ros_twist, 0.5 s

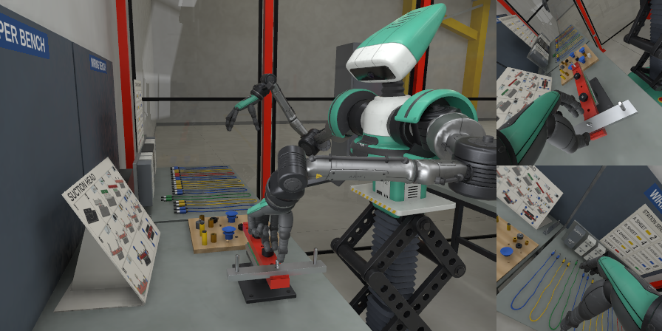R 377 -480 304, 0 0 -100, 100 0 0, 96, tips 15 -12 123, 21 106 124, 4 106 125, -13 107 122, -28 104 102. L 474 319 136, -1 0 -100, -10 100 0, 37, tips 15 -21 124, 23 -72 125, 6 -73 125, -10 -40 66, -21 -39 59. Base. Camera 687 1006 463, -21 -96 -20, -98 22 1

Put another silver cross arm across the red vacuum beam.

right_twist: {linear: {x: 0.000, y: 0.000, z: 0.000}, angular: {x: 0.00, y: 0.00, z: 0.00}}
right_gripper: {position: 0.096}
right_thumb: {thumb_x: 0.000, thumb_y: 0.000, thumb_z: 0.000}
right_index: {index_x: 0.000, index_y: 0.000, index_z: 0.000}
right_middle: {middle_x: 0.000, middle_y: 0.000, middle_z: 0.000}
right_ring: {ring_x: 0.000, ring_y: 0.000, ring_z: 0.000}
right_little: {little_x: 0.000, little_y: 0.000, little_z: 0.000}
left_twist: {linear: {x: 0.022, y: 0.020, z: 0.077}, angular: {x: 0.00, y: 0.00, z: 0.70}}
left_gripper: {position: 0.037}
left_thumb: {thumb_x: 0.000, thumb_y: 0.000, thumb_z: 0.000}
left_index: {index_x: 0.000, index_y: 0.000, index_z: 0.000}
left_middle: {middle_x: 0.000, middle_y: 0.000, middle_z: 0.000}
left_ring: {ring_x: 0.000, ring_y: 0.000, ring_z: 0.000}
left_little: {little_x: 0.000, little_y: 0.000, little_z: 0.000}
cmd_vel: {linear: {x: 0.000, y: 0.000}, angular: {z: 0.000}}
